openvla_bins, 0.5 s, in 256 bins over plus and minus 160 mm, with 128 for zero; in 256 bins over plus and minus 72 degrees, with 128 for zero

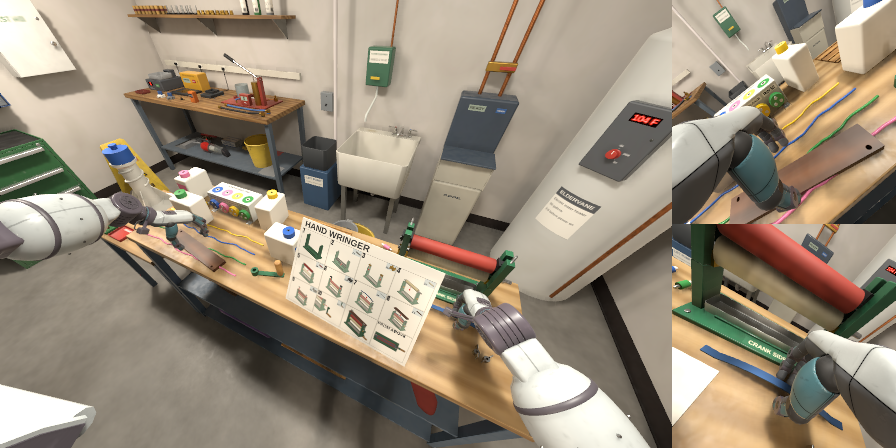R 389 298 711, -2 70 71, 51 -61 61, 27, tips 21 34 153, 34 82 154, 9 82 154. L -578 60 900, 0 73 69, -56 57 -60, 74, tips 21 -11 153, 34 -105 155, 9 -105 155. Base. Camera 726, 0 -72 -69

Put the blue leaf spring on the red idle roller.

128 121 121 128 128 128 39 128 132 128 128 125 128 128 123 128 128 128 128 128 128 128 159 128 128 128 128 128 128 128 128 128 128 128 128
